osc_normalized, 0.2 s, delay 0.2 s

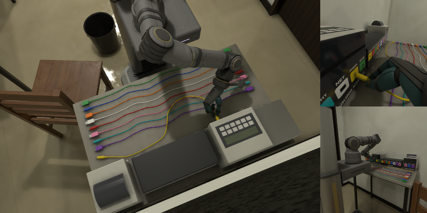R 513 97 47, 66 0 -75, 0 -100 0, 0, tips 13 32 105, 14 45 106, 5 37 58. Base. Camera 732 -175 974, -34 9 -94, 37 93 -5

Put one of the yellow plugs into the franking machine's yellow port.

[0.026, 0.006, 0.006, -0.003, -0.012, -0.021, 0.99, 0.000, 0.000, 0.000, 0.001, -0.007, -0.001, 0.000, 0.000, -0.009, 0.000, 0.000, 0.000]
